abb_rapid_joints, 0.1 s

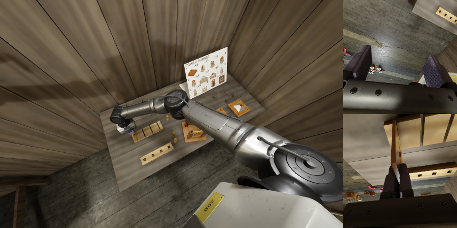R joints 68 4 -98 54 89 -75 63, 553 5 940, -21 5 -98, -21 -98 0, 5. L joints 160 68 -127 114 124 -108 44, 352 380 1467, 0 0 -100, 0 -100 0, 94. Torso joints 516. Base. Head -40 63. Camera 208 -41 1646, 35 -29 -89, -65 -76 0
T_ROB_R: MoveAbsJ [67.9,4.0,-98.1,53.9,88.9,-75.0,62.5], vmax, fine, tool0;
T_ROB_R: g_MoveTo 4.9;
T_ROB_L: MoveAbsJ [160.1,67.8,-126.6,114.2,123.7,-107.9,43.6], vmax, fine, tool0;
T_ROB_L: g_MoveTo 94.0;
Set_torso [516.5];
Set_base [0.0,0.0,0.0];
Set_head [-40.2,62.9];

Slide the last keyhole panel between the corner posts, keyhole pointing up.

T_ROB_R: MoveAbsJ [71.4,8.3,-98.3,63.0,90.3,-76.6,67.5], vmax, fine, tool0;
T_ROB_R: g_MoveTo 0.0;
T_ROB_L: MoveAbsJ [160.1,67.8,-126.6,114.3,123.7,-107.8,43.7], vmax, fine, tool0;
Set_base [0.0,0.1,0.0];
Set_head [-40.1,62.9];
